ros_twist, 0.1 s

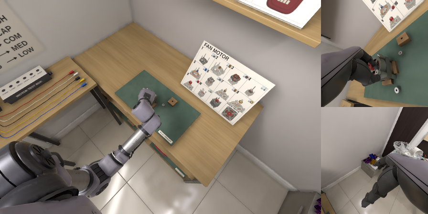R 403 -362 247, 31 13 -94, 38 -92 0, 96, tips 15 -12 123, 26 105 124, 5 106 125, -16 106 122, -40 102 103. L 449 375 105, 0 37 -93, -93 -35 -14, 5, tips 15 -32 124, 22 -60 126, 5 -43 74, -11 -40 65, -27 -38 59. Base. Head 43 63. Camera 206 43 834, 33 31 -89, 68 -73 0

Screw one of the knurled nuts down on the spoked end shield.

right_twist: {linear: {x: 0.000, y: 0.000, z: 0.000}, angular: {x: 0.00, y: 0.00, z: 0.00}}
right_gripper: {position: 0.096}
right_thumb: {thumb_x: 0.000, thumb_y: 0.000, thumb_z: 0.000}
right_index: {index_x: 0.000, index_y: 0.000, index_z: 0.000}
right_middle: {middle_x: 0.000, middle_y: 0.000, middle_z: 0.000}
right_ring: {ring_x: 0.000, ring_y: 0.000, ring_z: 0.000}
right_little: {little_x: 0.000, little_y: 0.000, little_z: 0.000}
left_twist: {linear: {x: 0.000, y: 0.000, z: 0.000}, angular: {x: 0.04, y: 0.01, z: -0.72}}
left_gripper: {position: 0.000}
left_thumb: {thumb_x: -0.005, thumb_y: -0.070, thumb_z: -0.017}
left_index: {index_x: -0.011, index_y: 0.068, index_z: -0.017}
left_middle: {middle_x: 0.000, middle_y: 0.002, middle_z: -0.026}
left_ring: {ring_x: 0.005, ring_y: -0.010, ring_z: -0.016}
left_little: {little_x: -0.004, little_y: 0.002, little_z: -0.015}
cmd_vel: {linear: {x: 0.000, y: 0.000}, angular: {z: 0.00}}
head: {pan: 0.00, tilt: 0.00}
